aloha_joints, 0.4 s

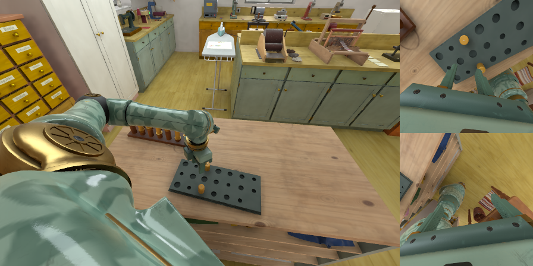R joints 142 74 -119 125 -111 121 -172, 329 -336 368, 0 1 -100, 0 -100 -1, 110. L joints 40 68 -57 127 98 -105 73, 329 306 113, 1 1 -100, -25 -97 -1, 42. Torso joints 432. Base. Camera 95 58 613, 50 51 -70, 71 -70 0
[0.702, 1.187, -1.000, 2.215, 1.703, -1.830, 1.272, 0.39, 2.477, 1.297, -2.069, 2.188, -1.929, 2.114, -3.004, 1.00, 0.432, 0.000, 0.000, 0.000]

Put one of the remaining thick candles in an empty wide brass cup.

[0.647, 1.073, -1.087, 2.276, 1.567, -1.856, 1.438, 0.39, 2.477, 1.296, -2.068, 2.188, -1.928, 2.114, -3.003, 1.00, 0.432, 0.000, 0.000, 0.000]
